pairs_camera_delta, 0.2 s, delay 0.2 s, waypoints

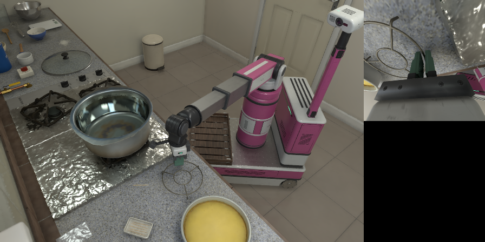R -14 168 1122, 3 82 57, -21 -55 81, 8. Camera 912, 0 -74 -68

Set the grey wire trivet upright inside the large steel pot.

position x=-2 y=-55 z=-49 rotation rx=-0.4 ry=+7.8 rz=+7.0 grip=-8
